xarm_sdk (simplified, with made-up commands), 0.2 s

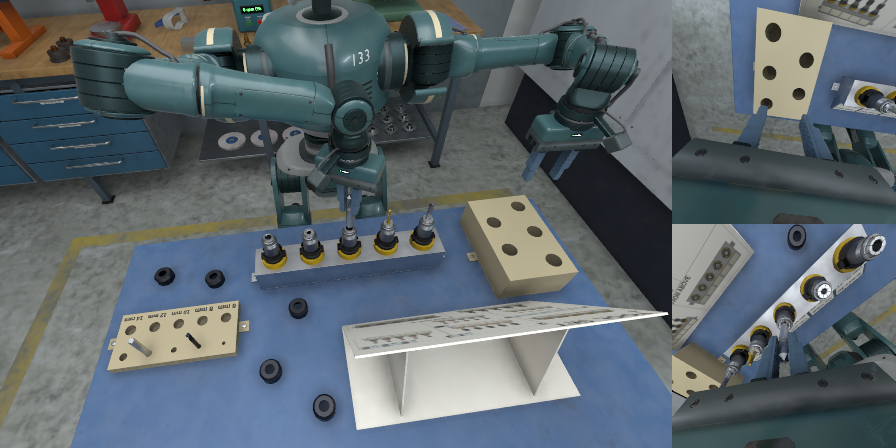R 326 7 219, 1 0 -100, -50 -86 0, 13. L 316 397 237, 0 0 -100, -8 -100 0, 46. Base. Camera 760 -64 690, -64 6 -77, 13 99 -3
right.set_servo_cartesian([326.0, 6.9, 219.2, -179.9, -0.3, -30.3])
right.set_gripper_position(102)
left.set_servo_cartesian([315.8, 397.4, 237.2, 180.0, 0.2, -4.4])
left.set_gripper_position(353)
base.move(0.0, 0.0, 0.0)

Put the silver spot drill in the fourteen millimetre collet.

right.set_servo_cartesian([325.6, 6.1, 216.2, -179.9, -0.3, -30.3])
right.set_gripper_position(4)
left.set_servo_cartesian([315.5, 397.6, 237.4, 180.0, 0.2, -4.4])
base.move(-0.2, -0.2, 0.0)
